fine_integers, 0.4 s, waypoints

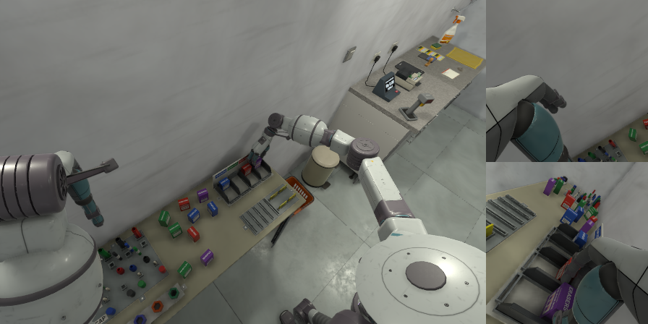R 820 -322 87, 3 2 -100, -2 100 2, 47, tips 22 24 153, 33 91 155, 9 91 154. L 681 423 686, 0 0 -100, -100 0 0, 119, tips 21 14 152, 30 -130 154, 6 -130 154. Base. Camera 280 344 1197, 41 -42 -81, -63 -77 8
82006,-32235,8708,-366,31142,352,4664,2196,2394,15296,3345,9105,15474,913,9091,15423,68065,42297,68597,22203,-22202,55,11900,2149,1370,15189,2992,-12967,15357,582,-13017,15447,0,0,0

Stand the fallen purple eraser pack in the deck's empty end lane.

81984,-32248,8546,-376,31151,322,5331,2175,1941,15309,3354,9540,15480,913,9511,15422,68100,42301,68571,22204,-22200,52,11900,2149,1370,15189,2992,-12967,15357,582,-13017,15447,15,4,1
